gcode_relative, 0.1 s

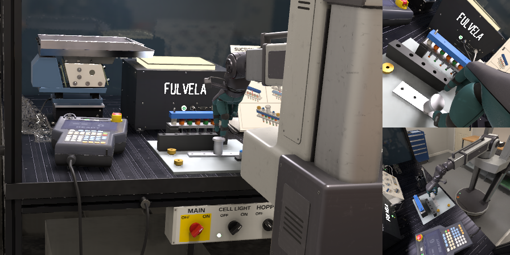R 719 45 86, 0 0 -100, 100 -6 0, 24, tips 15 18 122, 15 77 123, 6 37 87, -9 31 78, -18 33 70. Base. Camera -930 640 509, 93 -29 -23, -28 -96 6

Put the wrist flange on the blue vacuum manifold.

G91 G1 X0.1 Y0.3 Z-8.1 A0.0 B0.0 C0.0 S24.1
